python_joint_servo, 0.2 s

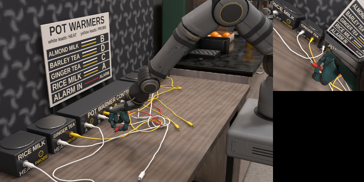R joints -50 44 -31 106 -8 3 55, 531 170 871, 2 11 -99, 98 -22 -1, 1, tips 14 29 90, 16 47 92, 6 38 53. Torso joints 592. Base. Camera -4 1008 1358, 46 -83 -33, -88 -48 -2
arm.servo_j([-0.871, 0.767, -0.536, 1.858, -0.131, 0.046, 0.955])
arm.gripper.move(0.001)
arm.move_thumb(0.014, 0.029, 0.090)
arm.move_index(0.016, 0.047, 0.092)
arm.move_middle(0.006, 0.038, 0.053)
torso.move(0.592)
base.move(0.000, 0.000, 0.000)

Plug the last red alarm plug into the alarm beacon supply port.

arm.servo_j([-1.117, 0.828, -0.773, 1.869, -0.014, 0.235, 1.210])
arm.gripper.move(0.000)
arm.move_thumb(0.017, 0.045, 0.081)
arm.move_index(0.019, 0.031, 0.082)
arm.move_middle(0.006, 0.037, 0.054)
